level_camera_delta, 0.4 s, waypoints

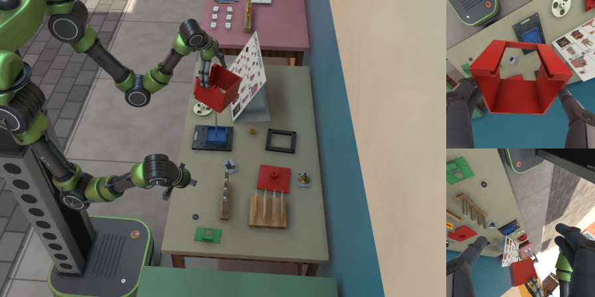R -164 1177 956, -15 74 66, -91 -37 21, 112, tips 0 -65 145, 12 64 146, -12 64 146. L -34 1088 1399, 18 98 -10, 55 -2 84, 124, tips 0 70 145, 12 -71 146, -12 -70 147. Base. Camera 1538, 0 74 68, 100 0 0

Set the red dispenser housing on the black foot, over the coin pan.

R499500499500500500501i500500500m500500500 L475520576495443480485t500459504i500535505m500531504
